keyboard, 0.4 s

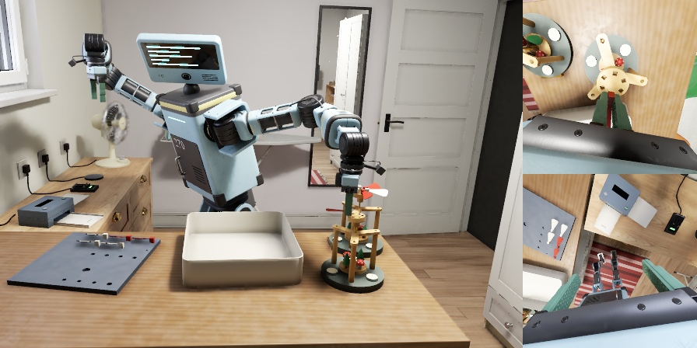R -643 177 1707, 0 100 0, -58 0 82, 110. L 281 444 1222, 1 100 -1, -26 -1 -97, 10. Base. Camera 666, 1 27 96, 100 -3 0

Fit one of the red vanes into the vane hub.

L> r10 s1 x10
